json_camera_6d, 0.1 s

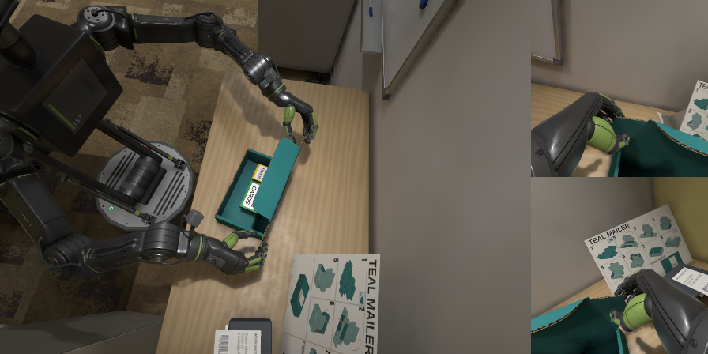R -19 156 695, 62 -23 75, 61 74 -28, 24, tips 15 29 123, 21 67 125, 4 68 125, -12 68 122, -27 70 109. L 99 -106 810, 7 97 24, -99 10 -10, 26, tips 15 -28 124, 21 -67 125, 4 -69 126, -12 -68 122, -27 -70 109. Base. Camera 1689, 4 -37 -93
{"right": {"position": [-0.019, 0.156, 0.695], "rotation": [0.494, -0.628, -0.602, 0.607, 0.744, -0.278], "gripper": 0.024, "thumb": [0.015, 0.029, 0.123], "index": [0.021, 0.067, 0.125], "middle": [0.004, 0.068, 0.125], "ring": [-0.012, 0.068, 0.122], "little": [-0.027, 0.070, 0.109]}, "left": {"position": [0.099, -0.106, 0.810], "rotation": [0.117, 0.227, -0.967, -0.990, 0.100, -0.096], "gripper": 0.026, "thumb": [0.015, -0.028, 0.124], "index": [0.021, -0.067, 0.125], "middle": [0.004, -0.069, 0.126], "ring": [-0.012, -0.068, 0.122], "little": [-0.027, -0.070, 0.109]}, "base": [0.000, 0.000, 0.000]}

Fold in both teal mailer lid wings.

{"right": {"position": [-0.018, 0.153, 0.699], "rotation": [0.491, -0.627, -0.605, 0.607, 0.744, -0.278], "gripper": 0.015, "thumb": [0.015, 0.030, 0.124], "index": [0.021, 0.063, 0.125], "middle": [0.004, 0.069, 0.125], "ring": [-0.012, 0.063, 0.122], "little": [-0.027, 0.065, 0.109]}, "left": {"position": [0.097, -0.101, 0.809], "rotation": [0.116, 0.221, -0.968, -0.990, 0.102, -0.096], "gripper": 0.020, "thumb": [0.015, -0.029, 0.124], "index": [0.021, -0.063, 0.125], "middle": [0.004, -0.063, 0.125], "ring": [-0.012, -0.067, 0.122], "little": [-0.027, -0.065, 0.109]}, "base": [0.000, 0.000, 0.000]}
